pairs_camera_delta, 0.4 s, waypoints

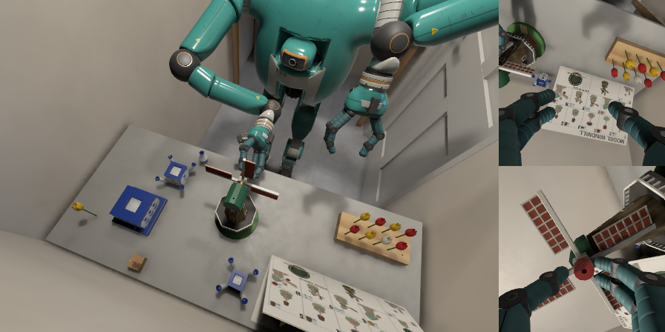R -9 14 693, -34 83 -44, 40 55 74, 31, tips 0 -24 146, 12 23 146, -12 24 147. L 240 -43 591, -16 85 50, 99 15 5, 63, tips 0 41 145, 12 -40 147, -12 -40 147. Base. Camera 832, 3 -46 -89

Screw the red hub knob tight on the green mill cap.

R: position x=+2 y=+0 z=+0 rotation rx=+15.9 ry=-38.7 rz=+20.8 grip=+1 thumb thumb_x=+0 thumb_y=+1 thumb_z=+0 middle middle_x=+0 middle_y=-1 middle_z=+0 | L: position x=+0 y=+0 z=+0 rotation rx=-0.2 ry=-0.1 rz=+0.0 grip=+1 thumb thumb_x=+0 thumb_y=+0 thumb_z=+0 index index_x=+0 index_y=+0 index_z=+0 middle middle_x=+0 middle_y=+0 middle_z=+0 | base forward=+1 left=+0 turn_left=+0.0
